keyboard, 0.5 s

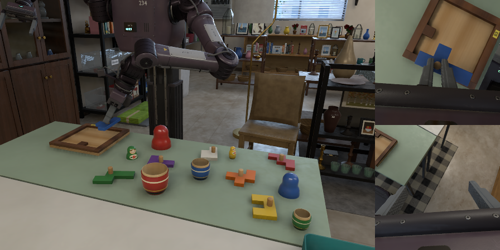R -746 55 1301, -3 73 -68, -95 -23 -20, 110. L -284 342 952, -49 87 -3, -4 0 100, 13. Base. Camera 446, 0 36 93, 100 0 0

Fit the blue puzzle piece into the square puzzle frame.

L> a8 f41 w6 e2 x12
